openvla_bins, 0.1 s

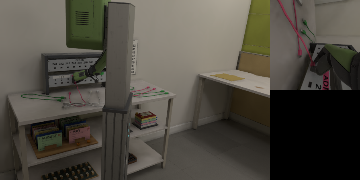R -469 -62 1807, -53 35 78, -81 7 -58, 3, tips 17 33 124, 16 57 126, 7 45 63, -10 43 56. Base. Camera 1352, 7 -95 -30

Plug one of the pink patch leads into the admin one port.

129 128 128 128 128 128 0 128 128 128 128 128 128 128 128 128 128 128 128 128 128 128
